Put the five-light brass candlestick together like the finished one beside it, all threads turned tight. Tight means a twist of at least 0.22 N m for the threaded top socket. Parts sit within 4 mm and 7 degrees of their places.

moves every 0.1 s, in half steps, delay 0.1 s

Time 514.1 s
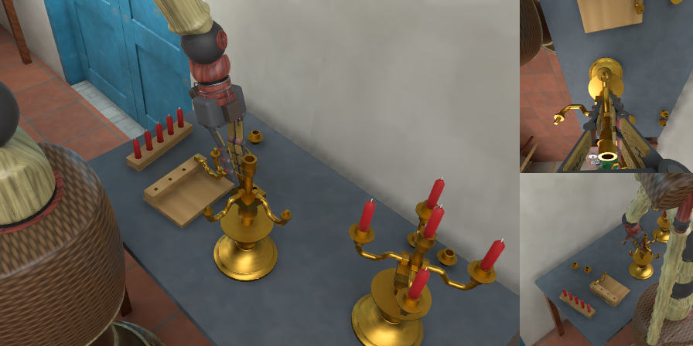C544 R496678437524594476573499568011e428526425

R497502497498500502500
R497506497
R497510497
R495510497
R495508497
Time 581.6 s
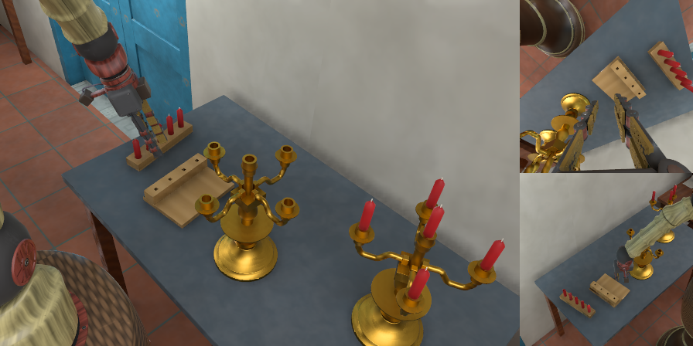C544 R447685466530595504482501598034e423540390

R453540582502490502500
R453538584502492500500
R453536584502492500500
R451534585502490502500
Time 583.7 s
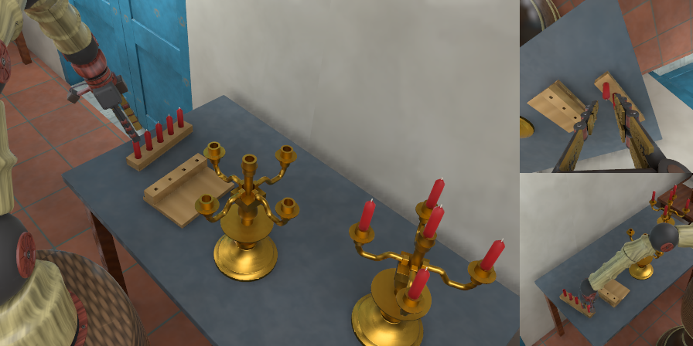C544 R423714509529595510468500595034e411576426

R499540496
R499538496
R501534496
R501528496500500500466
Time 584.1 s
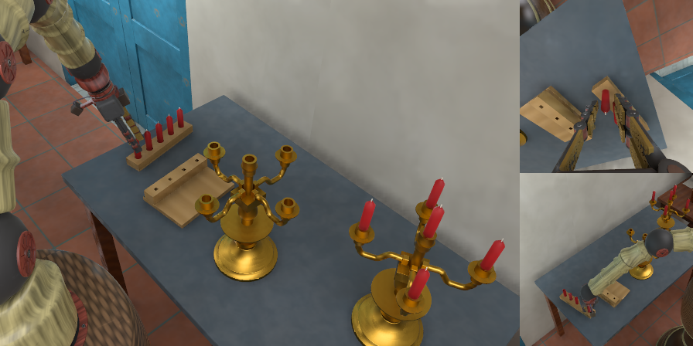C544 R423722509529595510468500595034e411581428

R499514496
R499504496
hold
hold
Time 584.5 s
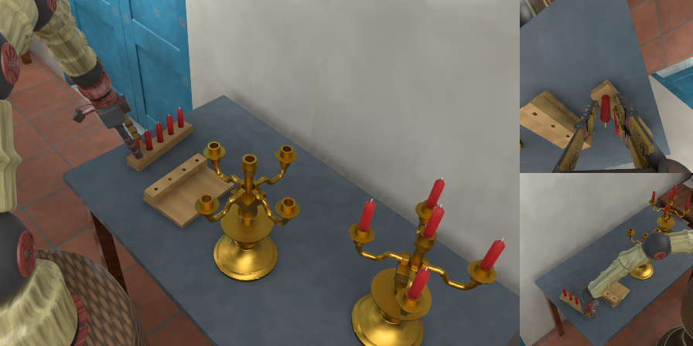C544 R423727509529595510468500595034e410585429

R500496498
hold
hold
hold
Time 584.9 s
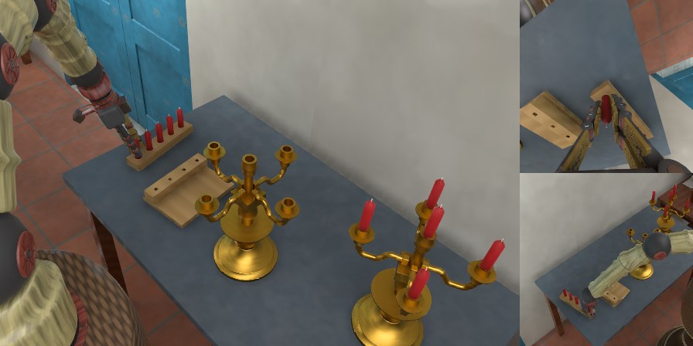C544 R423727509529595510468500595017e410585429

R502484498
R502470498
R500462498
R499458496
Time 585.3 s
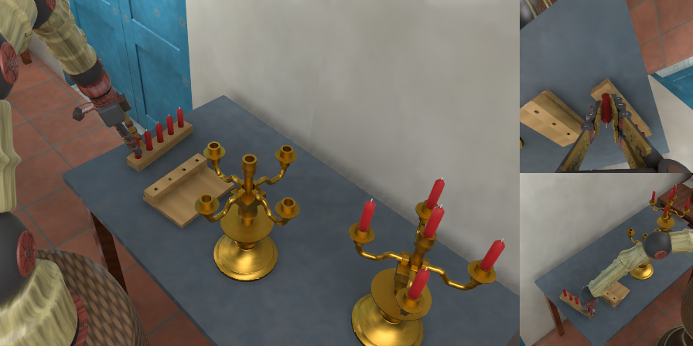C544 R423724509529595510468500595017e411581428

R501446494
R508432490
R528428471
R548430448
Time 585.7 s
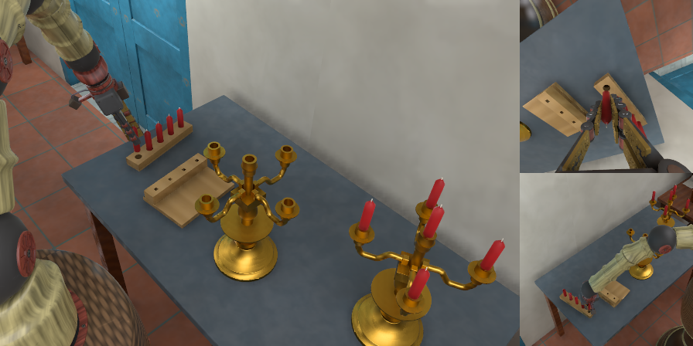C544 R423714508529595510468500595017e411574425

R560434437
R562436437498500502500
R563440434
R562438437
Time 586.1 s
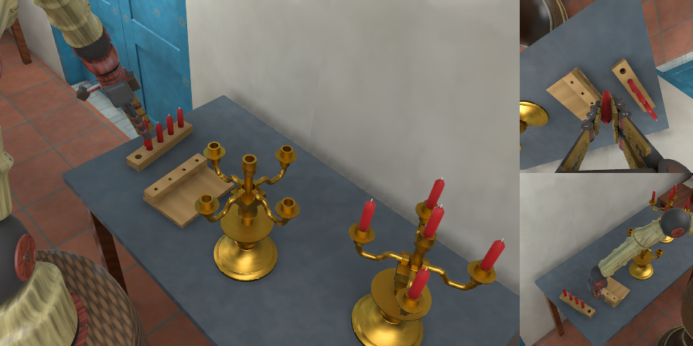C544 R437698494528596510467499595017e420556410

R560436437
R559436435
R560434437
R560432439498502500500
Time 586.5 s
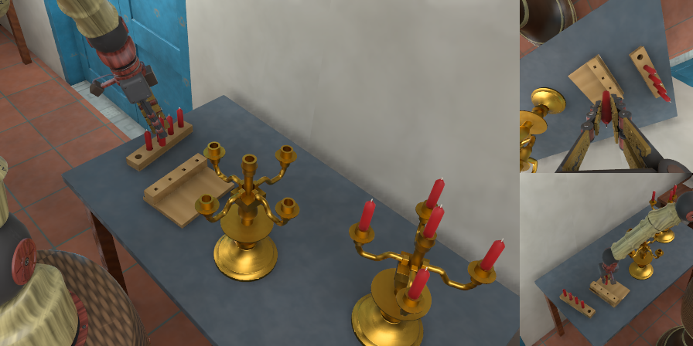C544 R450685481528596510467499595017e426543397

R558428440
R556428440498500500500
R554426441
R555426443
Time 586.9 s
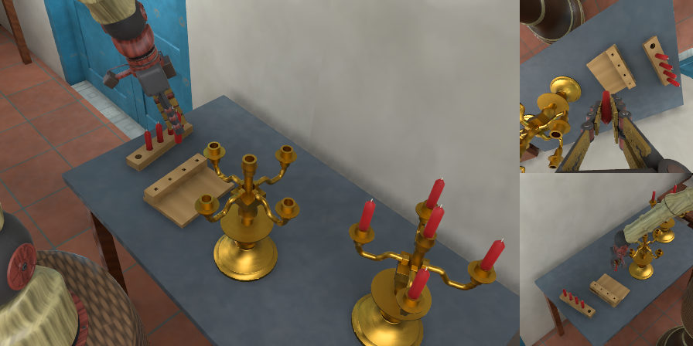C544 R461672469527596510468499595017e429535385

R555424443
R555426443
R556428440
R560434437
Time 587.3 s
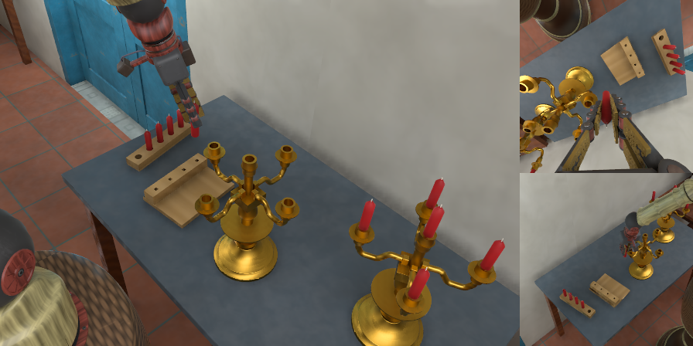C544 R473657457527596510467499595017e431526370

R565442434
R569454431
R570466429
R573478426
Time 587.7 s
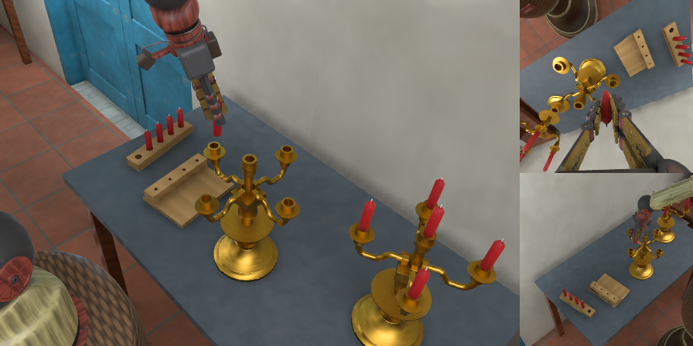C544 R489644441527596510467499595017e431521354

R575496424
R575508424
R573520424499500496500
R574524428
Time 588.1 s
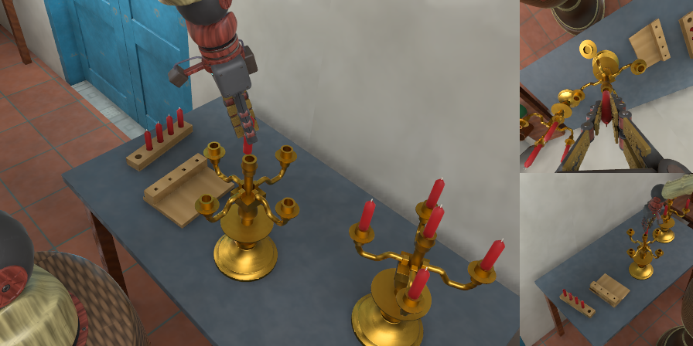C544 R503644427527596510467499595017e432520350

R569528431
R562530437
R541530456
R519528477
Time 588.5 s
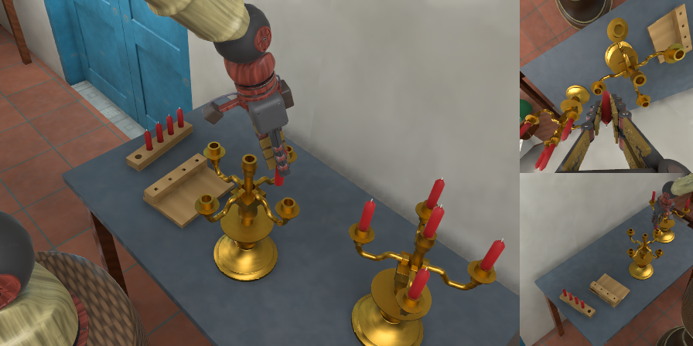C544 R518651411528596510467500595017e437521350

R508518492
R503508495502500498500
R501502496
hold
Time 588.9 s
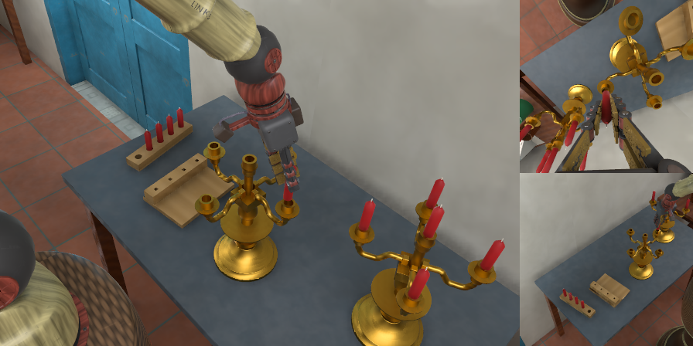C544 R520656409529595510467500595017e439522350

R502498498
hold
hold
hold
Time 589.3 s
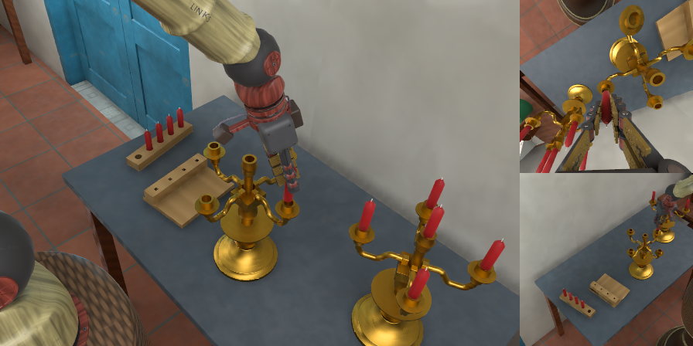C544 R520656409529595510467500595017e439522351

hold
hold
hold
R501500496
R501504496498500502500
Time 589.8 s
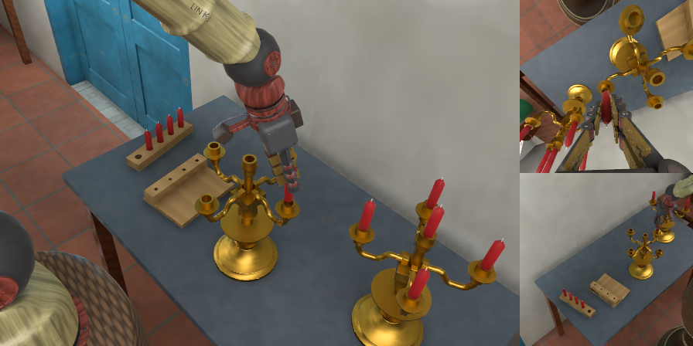C544 R520656409529595510467500595017e439522351

R503506497
R502508498500500502500
R499510496
R499508496
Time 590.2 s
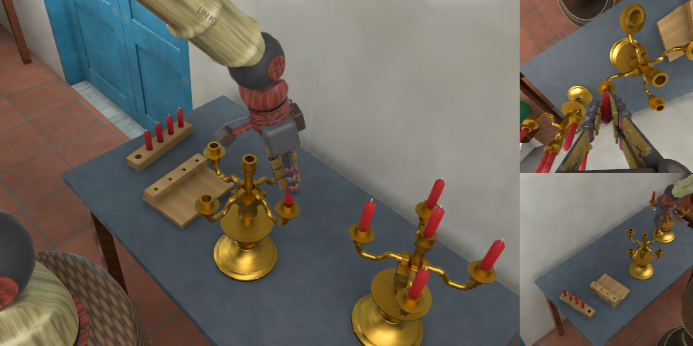C544 R521658409527596510467500595017e441523352

R499506496
R499508496
R500508498
R500508498
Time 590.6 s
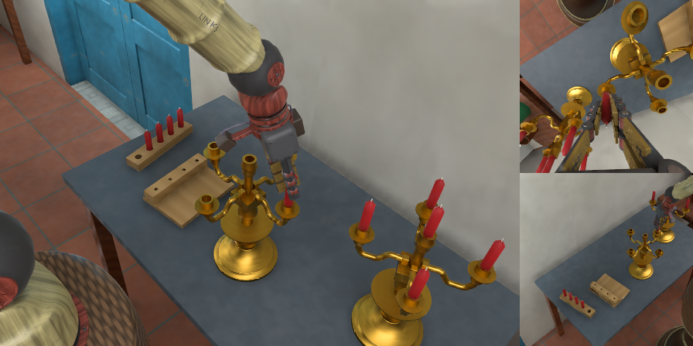C544 R521660409527596510467500595017e442524353

R499508496
R497508497
R499504496
R500500498
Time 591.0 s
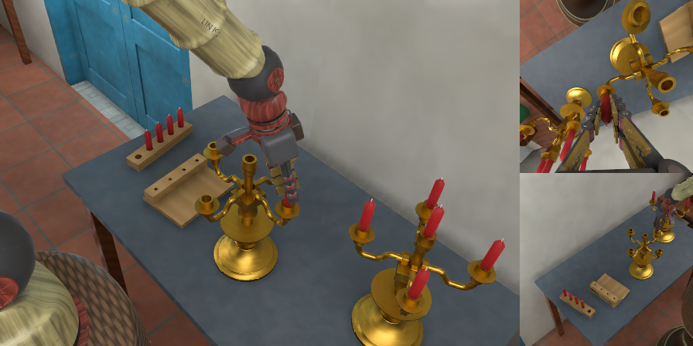C544 R521663409527596510467500595017e443525354

hold
hold
R499498496500500500514
hold
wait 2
